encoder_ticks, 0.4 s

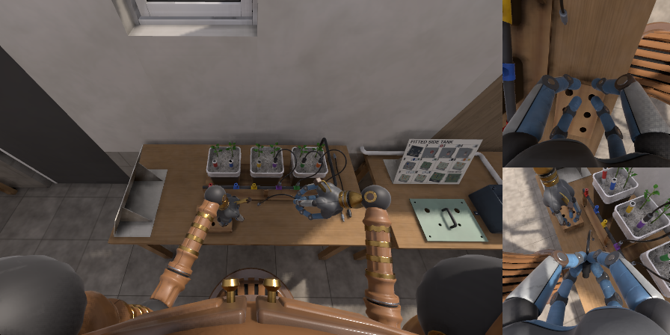R joints -28 -23 40 126 58 -91 71, 446 -194 328, 27 66 -70, 43 -73 -52, 14, tips 0 -11 179, 12 3 179, 3 22 177, -21 -3 177. L joints -35 -11 16 102 10 -83 76, 469 93 106, 9 -16 -98, -55 -83 8, 36, tips 0 28 179, 28 0 179, 0 -27 179, -28 0 179. Torso joints 617. Base. Head 0 57. Camera 103 -1 1116, 54 0 -84, 0 -100 0
1734,1788,2503,3484,2712,1017,2860,14,0,-11,179,12,3,179,3,22,177,-21,-3,177,1644,1927,2230,3204,2157,1099,2917,36,0,28,179,28,0,179,0,-27,179,-28,0,179,617,0,0,2048,2048,2699

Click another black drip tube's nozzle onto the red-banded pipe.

1696,1825,2570,3362,2635,976,2730,0,0,-2,174,-3,0,171,0,13,172,-13,0,173,1627,1967,2226,3148,2117,1064,2871,36,0,28,179,27,0,179,0,-28,179,-28,0,179,617,0,0,2048,2048,2699
